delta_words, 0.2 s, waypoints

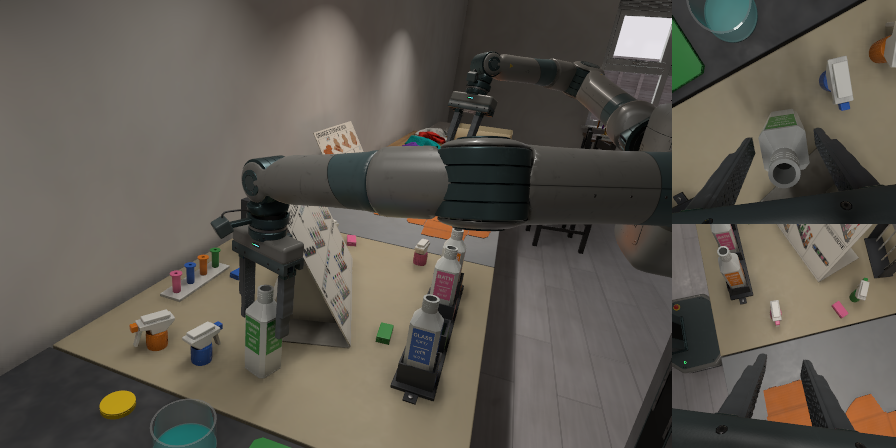R 381 249 1345, -24 94 -25, -73 0 69, 47. L -87 460 695, 0 100 0, -76 0 65, 81. Base. Camera 563, 3 36 93, 100 -9 0

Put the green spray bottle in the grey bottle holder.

R right 0 L right 0 close 29 B500500500
